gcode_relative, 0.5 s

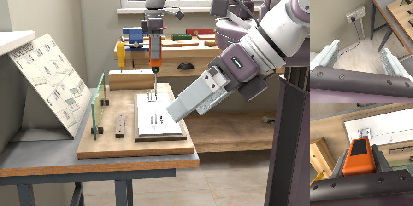R 344 -169 987, 1 0 -100, 1 100 0, 46. L 340 452 1016, 68 -25 -69, -55 -80 -24, 94. Base. Camera 435 901 1190, -8 -94 -34, -100 9 -1

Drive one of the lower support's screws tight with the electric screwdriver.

T1 G91 G1 X-0.7 Y-0.8 Z-1.6 A0.0 B0.0 C0.0 S36.5
